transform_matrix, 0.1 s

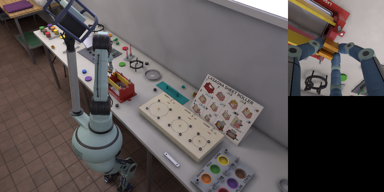R 294 344 166, 0 -1 -100, 10 99 -1, 20, tips 0 -32 149, 10 5 146, -10 5 146. Base. Camera -524 -873 1250, 51 51 -69, 71 -71 0
matrix: -0.995 0.100 -0.002 0.294 0.100 0.995 -0.010 0.344 0.001 -0.010 -1.000 0.166; gripper: 0.020; thumb: 0.000 -0.032 0.149; index: 0.010 0.005 0.146; middle: -0.010 0.005 0.146
base: 0.000 0.000 0.000

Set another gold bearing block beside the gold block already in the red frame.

matrix: -0.996 0.086 0.002 0.295 0.086 0.996 -0.003 0.346 -0.003 -0.003 -1.000 0.146; gripper: 0.005; thumb: 0.000 -0.026 0.148; index: 0.007 0.002 0.145; middle: -0.007 0.001 0.144
